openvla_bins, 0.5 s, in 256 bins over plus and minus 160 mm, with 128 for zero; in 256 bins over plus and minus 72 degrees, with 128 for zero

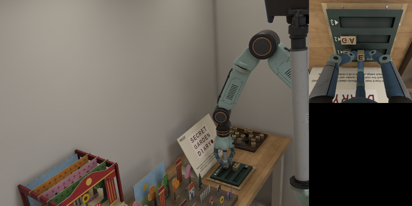R 327 278 1565, 13 92 37, -91 26 -33, 16, tips 0 -16 147, 15 9 147, -12 7 146. Base. Camera 943, -10 -92 -39

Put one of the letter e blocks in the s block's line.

129 136 132 128 128 128 1 128 128 128 128 128 128 128 128 128 128 128 128
